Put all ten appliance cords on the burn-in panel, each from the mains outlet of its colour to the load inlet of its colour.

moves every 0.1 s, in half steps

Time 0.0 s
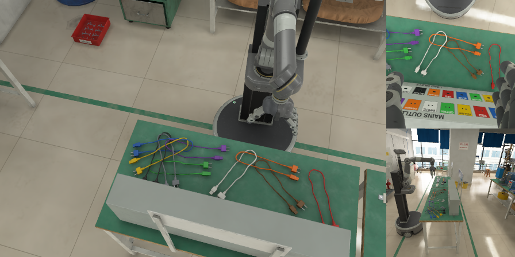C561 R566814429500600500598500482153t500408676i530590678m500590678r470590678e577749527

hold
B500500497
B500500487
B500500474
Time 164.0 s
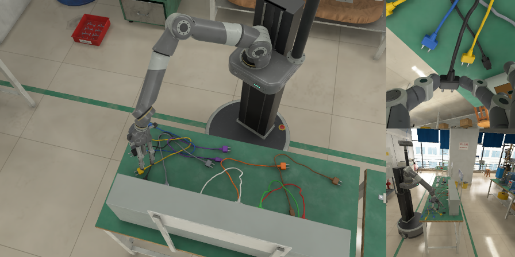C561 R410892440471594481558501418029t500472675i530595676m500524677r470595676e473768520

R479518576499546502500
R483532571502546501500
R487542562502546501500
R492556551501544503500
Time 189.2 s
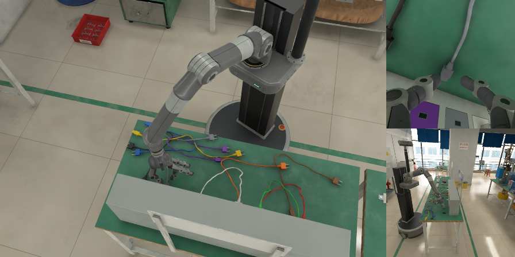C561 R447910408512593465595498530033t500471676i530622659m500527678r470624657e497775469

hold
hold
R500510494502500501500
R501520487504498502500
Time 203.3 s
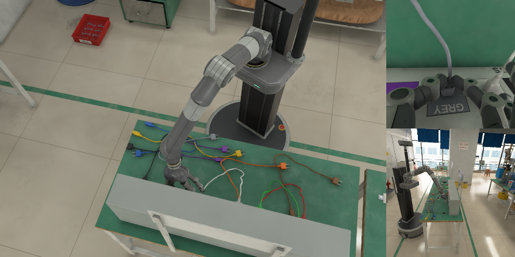C561 R466903387509591460597483483005t500483675i530602673m500510678r470603672e513769460

R509498493500498500500t500497501i500517489m500509500r500517488
Ri500513490m500509501r500512491
Rt500499500i500508494m500506501r500509492
R504502495t500501500m500501500
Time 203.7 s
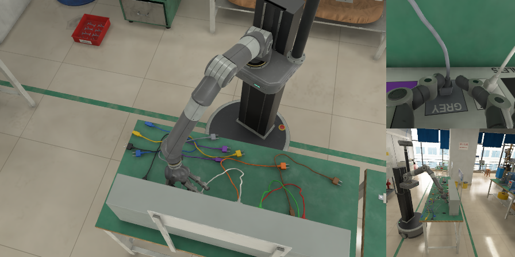C561 R467902387509592461597483483018t500478676i530622659m500519678r470622659e513769460

R505498498t500497500m500504500
R509478510t500492500m500507500
R511454524500496500500t500492499
R507426534499474502500
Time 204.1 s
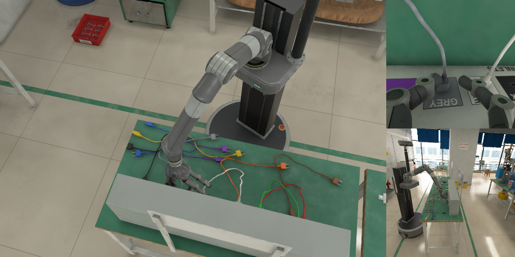C561 R468897390509591461597483484029t500472676i530625657m500524678r470624657e515764462

R509416536500452504500t500498500m500503500
R524428547500442504500
R545448558500438504500t500501500
R558472568500438504500e502460536
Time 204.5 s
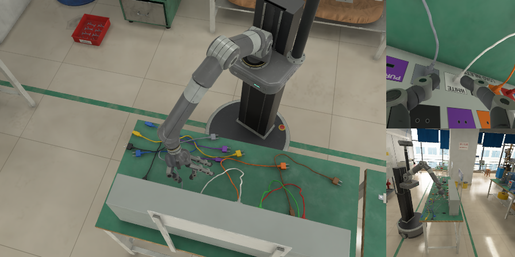C561 R474882400521592466596487524034t500470676i530625657m500527678r470624656e516752471

R564492575501438503500
R565500577499438502500
R568500576498438504500
R569500579498438504500
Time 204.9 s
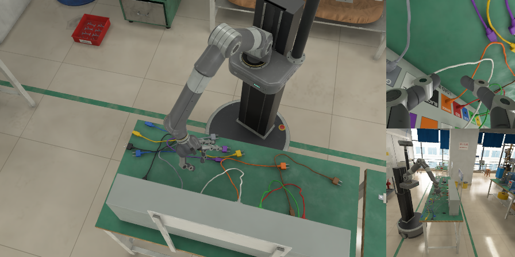C561 R488880417531592477575491565034t500470676i530625657m500527678r470624656e518745477

R568504576497438501500
R564514575497438501500
R559528571497438501500
R544556549497440501500
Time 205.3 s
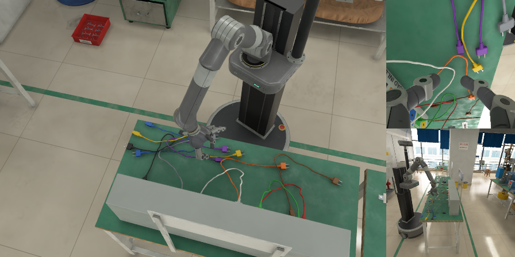C561 R503883433537593490537495593034t500470676i530625657m500527678r470624656e521740481

R526584526497440501500e470548463
R509594508497442501500
R502590501496448500500
R502572501496462500500
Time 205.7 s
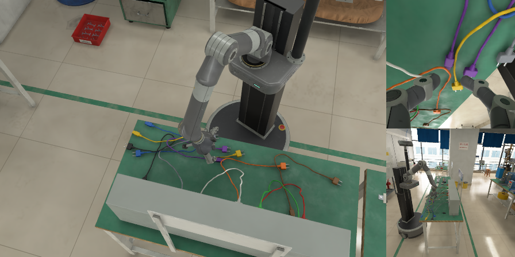C561 R506903437538593504493498600034t500470676i530625657m500527678r470624656e514753471

R500552500497478501500
R500526500499490502500
hold
R500500500
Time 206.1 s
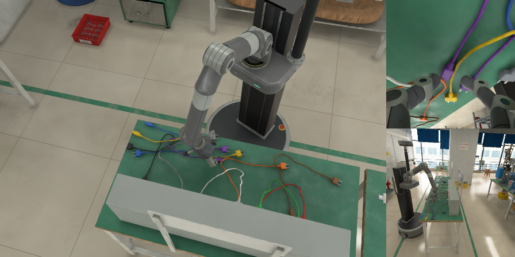C561 R506910437537593507483499598034t500470676i530625657m500527678r470624656e512759468

hold
R500502500
R506510500
R513520499
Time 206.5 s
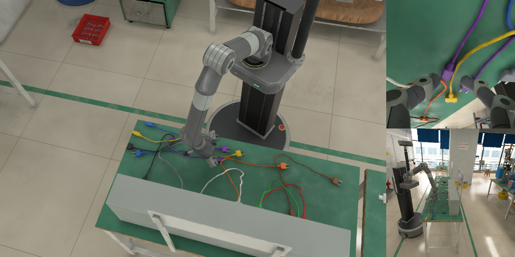C561 R507911437537593507483499599034t500470676i530625657m500527678r470624656e512760467

R513526499
R510528498
R507526499
R503520499
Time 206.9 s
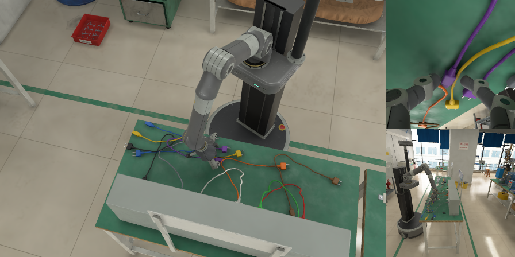C561 R509917437537593507483499599034t500470676i530625657m500527678r470624656e511764465

R500510500
hold
hold
Rt500504500m500495500
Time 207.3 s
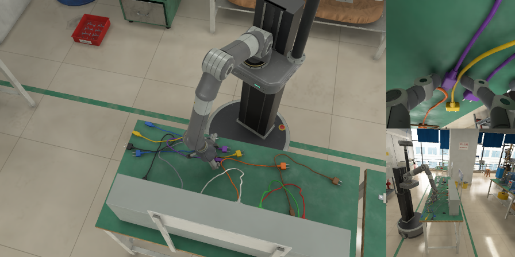C561 R509918437537593507483500598033t500471676i530625657m500527678r470624656e511764465

hold
Rt500504500m500495500
Rt500504500m500494499
Rt500499500m500494499
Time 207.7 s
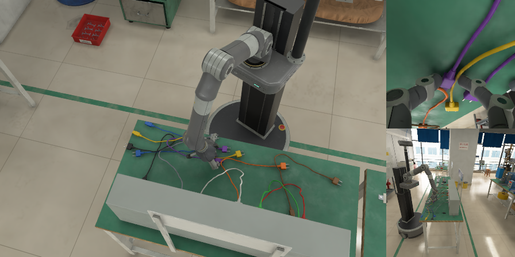C561 R509918437537593506483500599026t500474676i530625657m500522678r470624656e511764465

Rt500499500m500494500
hold
Rm500494499
Rm500493499
hold
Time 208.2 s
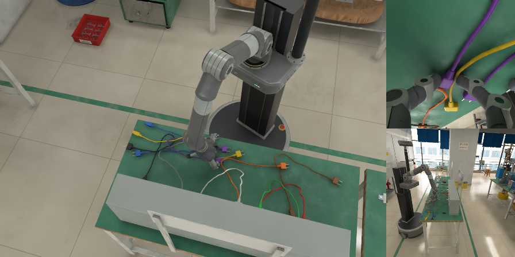C561 R509918437537593507483500599024t500472676i530625657m500519679r470624656e511764465

Rm500493499
Rm500493499
Rt500507498m500487495r500500501
Rt500522492i500496503m500466483r500498503
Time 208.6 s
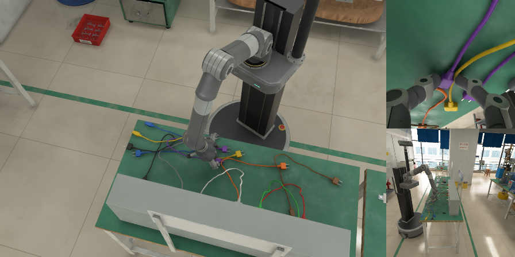C561 R509918437537593507483499599022t500472676i530625657m500517679r470625656e511764465

Rt500535484i500493506m500451467r500493506
Rt500537482i500493506m500449463r500493506
R494500498i500492506m500449463r500492506
R483494493i500492506r500492506
